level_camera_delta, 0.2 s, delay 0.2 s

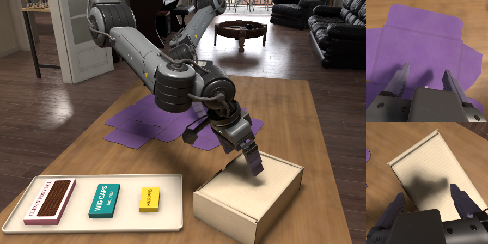R 134 427 640, 36 91 18, 47 -1 -88, 94. L 81 495 1035, 43 87 -25, -49 0 -87, 70. Base. Camera 552, 0 46 89, 100 1 0

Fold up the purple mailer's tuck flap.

R530501582492483510460 L500500501500500500500 B500500500
